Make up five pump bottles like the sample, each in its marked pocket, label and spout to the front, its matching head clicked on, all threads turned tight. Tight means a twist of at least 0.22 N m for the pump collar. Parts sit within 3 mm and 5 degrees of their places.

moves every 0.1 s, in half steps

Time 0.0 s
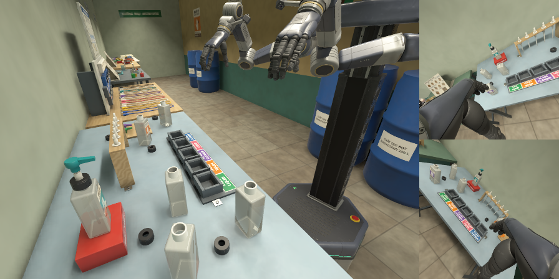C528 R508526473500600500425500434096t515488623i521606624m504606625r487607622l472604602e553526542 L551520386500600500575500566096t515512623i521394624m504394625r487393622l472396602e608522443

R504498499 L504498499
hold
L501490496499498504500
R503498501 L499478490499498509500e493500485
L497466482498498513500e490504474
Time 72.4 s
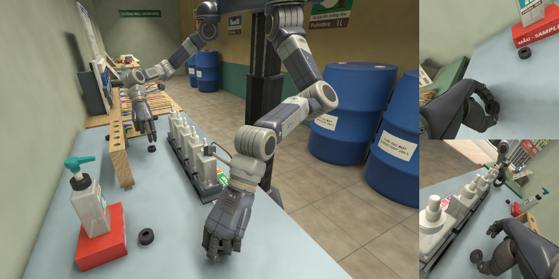C528 R436585426501600500540500408057t515511625i523583625m506583625r490541566l479539560e439535524 L503599315500600500559500581027t515475624i523432625m506433625r490460564l479461557e578543389

R483544512500498500500i500495500m500495500 L501494502t501490498i500506499m500504499r500500497l501500497
R490526507i500499500m500499500 L502486506t501489498r500500497
R497510503t500507500i500497500m500496500r500500499l500500499 L500472513500498500500t501488497i499507498m500505498r500500497l500500498
Rt500501500i500499500m500499500r499500500l499500500 L496454528500494500500r500500497l500500498e513498500
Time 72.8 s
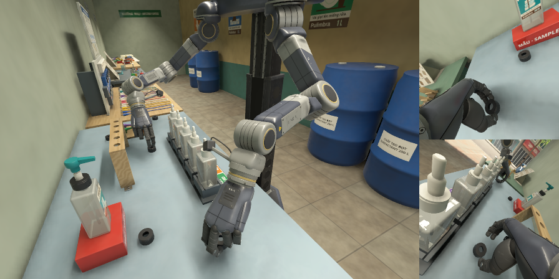C528 R434590427501600500540500409049t515515625i523579625m506579625r490540566l479539559e441537524 L503595317500600500557500582027t515474624i524432625m506433625r490460560l479461554e579543389

Rt500507499i500495500m500495499r500500499l500501499 L493432550500488500500l500500498
R501498504t500499500i501500500m501500500r500500501l500500501 L490418570500484500500m500505498r500499498l500499498
Ri500501500m500501500 L486412582502480499500t502486496i499508498m500506498r500499498
Ri500502500 L487408586501478497500t502484496i499509498m499507498e492498496
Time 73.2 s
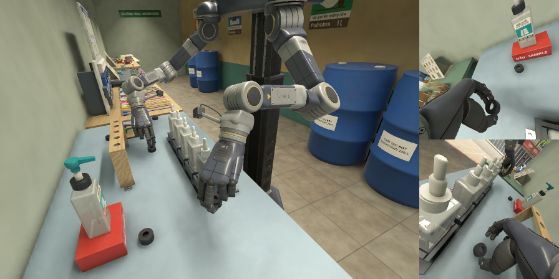C528 R434590427500600500540500408048t515516625i524578625m506579625r490540566l479539560e441537524 L501577332500600500546500589026t515474624i524432625m507434624r491459557l479460552e581545391

L486408588499478498500t502483496r499499499l500499499e486492488
L485408586500478500500
L485408586502480499500t502484496i498510498r500499499l500499499
L487416586502480499500
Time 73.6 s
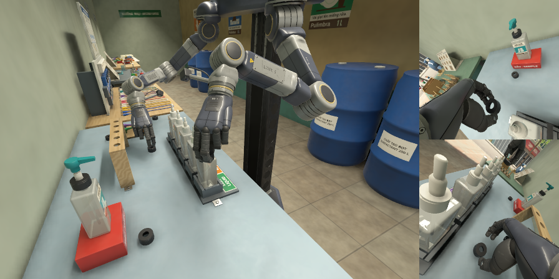C528 R434590427500600500540500408049t515515625i524579625m506579625r490540566l479539560e441537524 L497558350500600499532501595025t515473624i524432625m505435624r490458556l478459551e577543389

L487434586502480499500
L488458571501482497500i498511497r499498499e454484479
L492482549501488497500e467488487
L496496528502494499500
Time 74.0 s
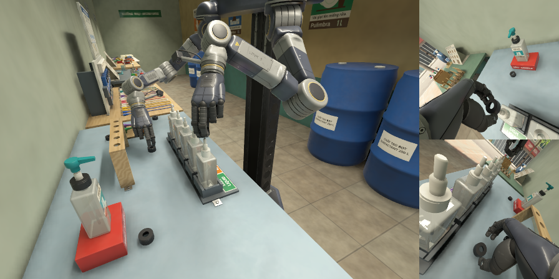C528 R434590427500600500540500408049t515515625i524579625m506579625r490540566l479539560e441537524 L495550363500600500521500598025t515473624i524432626m505435624r490457556l478459551e568540385

L500500513t501487497i498510498m501504499
Lt501490497i499508498m501502499
hold
Lm500503499
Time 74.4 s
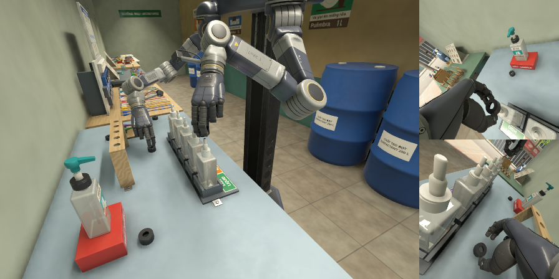C528 R434590427500600500540500408049t515515625i524579625m506579625r490540566l479539560e441537524 L495551364500600500521500598026t515474624i524432626m506434624r490457556l478459551e567541385

Lt501489498
hold
R502498499
hold
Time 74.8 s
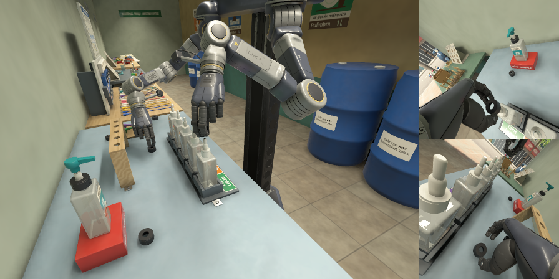C528 R434590427500600500540500409049t515515625i524579625m506579625r490540566l479539560e441537524 L495550364500600500521500598026t515474624i524432625m506435625r490457556l478459551e567541385

hold
hold
R501508502t500503500i500499500m500499500l500500499 L505504503
R501518502500498500500t500509499i500496500m500496500r500500498l500501498 L507512502
R503526501t500504500i500498500m500499500r500500499l500500499 L507524502
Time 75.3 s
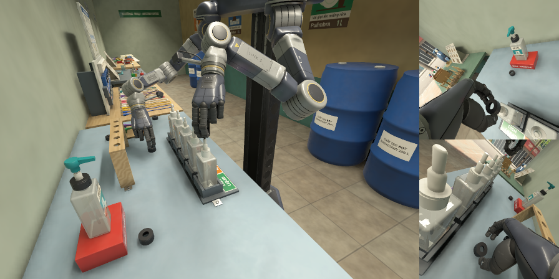C528 R434592427500600500541500409044t515518624i524577625m506578625r490540566l478539559e442538524 L496552364500600500521500598026t515474624i524432625m506435625r490457556l478459551e568541386

R503530501t500508499i500496499m500496499r500500498l500500499 L503534503
R501526502t500503500i500495500m500495500r500500501l500500501 L501536502
R501518502t500503500 L503536501
R501510502t500502500i500496500m500496500 L503530501t503488497i498508498
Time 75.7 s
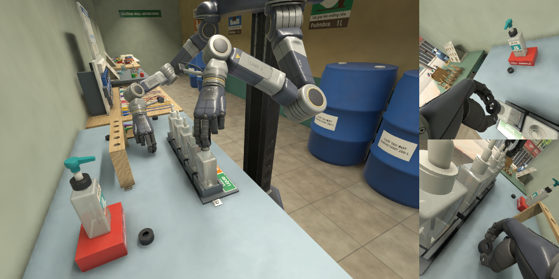C528 R434597427501600500541500409034t515524624i524573625m506573625r490540565l478539559e443540523 L496559364500600500521500598026t515474624i524432625m506435625r490457556l478459551e571546390

R503504501t500503500i500495500m500495500 L501520502e506504505
Ri500495500 L501512502
R501500502t500498500i500501500m500496500 L503508501498502501500
R501500502t500503499i500499499m500499499 L503504501500520500500
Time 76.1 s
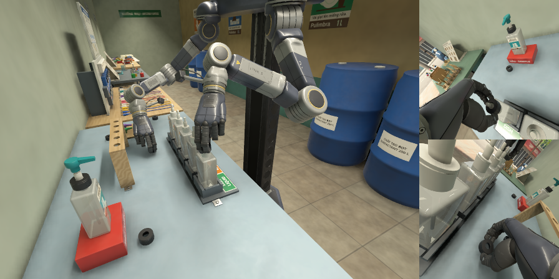C528 R434598427501600500541500409030t515525624i524569626m506569625r490540566l478539559e444540523 L496563364500600500521500598026t516474624i524432625m506435625r490457556l478459551e573547392

Rt501511498i499496499m500497499r500500498l501500498 L501500502500546500500
Rt501516496i499493498m500496498r500500497 L500498500500574500500t500488497i499509498e560490504
Rt501511498i499494499m500496499r500500497l501501497 L502498499500594500500m500502500
R503496501t500511498i500493499m500495499r500500497 L502500499500604500500t499486496i499510497m500503499
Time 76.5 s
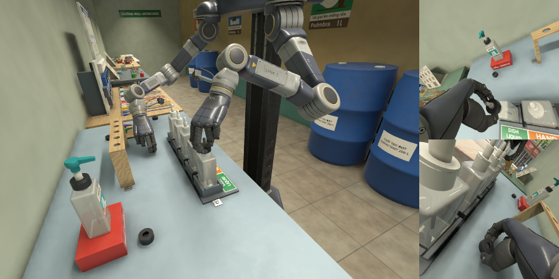C528 R434599427500600500541500409027t515527624i523569625m506568625r490540563l479540557e444540523 L496564364501600500566499575026t516474624i524432626m506435625r490457556l478459551e584545393

R503492501r500500497l501500498 L500500500501606502500t500484496i498511497m500504499
R507480502500492500500t501511497r500500497l500500498e489488497 L500498500503606501500
R515466502500480500500t501512497m500495498r500500497l500500498e483480493 L500498500503604501500
R529442499498464501500l500500498e478472484 L498498501501604502500
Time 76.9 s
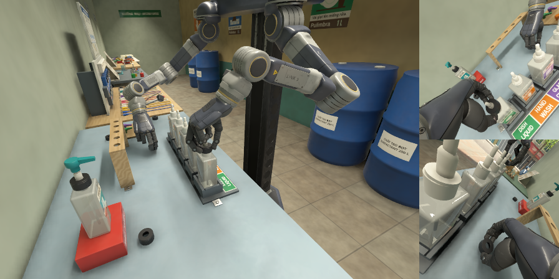C528 R436595427500600500547500412027t515527624i524569625m506568625r490540560l479540554e442538522 L496564363501600500600499507025t516474624i523432625m506435625r490457556l478459551e591536387

R542420500498450501500i499493498m500494498r500501497l500501498e473462473 L499498503500606500500
R552406499500440500500t502514496i498492498l500501498 L499498503502606499500
R556402499502434499500t502515496i498491498m500493498l500501498 L499498503502606499500
R556402499500432500500t502516496r499501499 L499498503500606500500
